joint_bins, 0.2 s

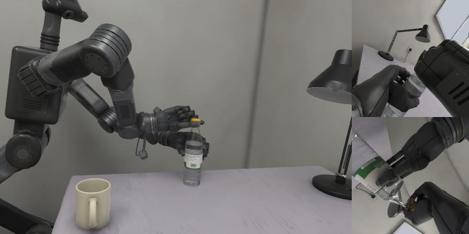R joints -50 128 18 130 -28 -92 40, 527 -363 208, 66 -72 21, 74 68 0, 6, tips 16 30 123, 16 56 124, 6 45 70, -10 40 63, -21 40 57. L joints 55 -15 -63 60 -165 7 -88, 520 -349 111, -9 -98 -20, -97 13 -22, 50, tips 15 -15 125, 22 -82 125, 4 -78 125, -12 -75 122, -28 -75 109. Torso joints 193. Camera 222 -1197 407, 26 94 -21, 97 -25 6

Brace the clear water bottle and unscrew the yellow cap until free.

128 128 128 128 128 128 128 0 128 128 128 128 128 128 128 129 126 128 128 127 128 128 128 128 128 128 128 128 128 128 94 128 128 128 128 127 128 128 128 128 128 130 127 128 128 128 128
